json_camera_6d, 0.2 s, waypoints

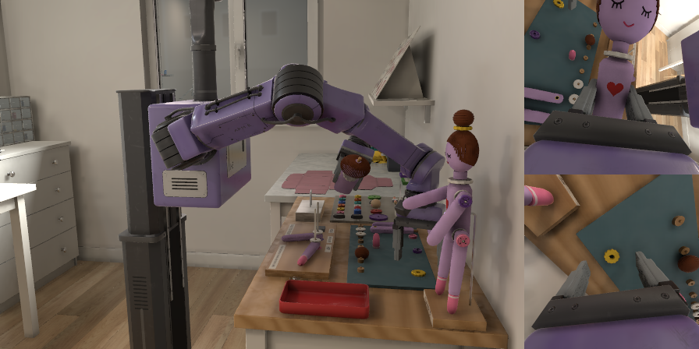R 348 184 1085, 3 98 19, -85 -8 51, 82. L 237 18 1372, -36 77 -54, -93 -37 9, 51. Base. Camera 438, -2 -98 -19
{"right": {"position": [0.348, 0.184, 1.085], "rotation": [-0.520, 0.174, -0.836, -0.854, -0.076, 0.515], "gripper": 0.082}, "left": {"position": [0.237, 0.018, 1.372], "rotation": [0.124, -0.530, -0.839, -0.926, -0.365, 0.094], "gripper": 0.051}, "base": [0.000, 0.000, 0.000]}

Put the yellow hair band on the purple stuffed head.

{"right": {"position": [0.349, 0.207, 1.089], "rotation": [-0.515, 0.165, -0.841, -0.857, -0.082, 0.508], "gripper": 0.032}, "left": {"position": [0.237, 0.018, 1.372], "rotation": [0.118, -0.535, -0.837, -0.927, -0.361, 0.100], "gripper": 0.041}, "base": [0.000, 0.000, 0.000]}
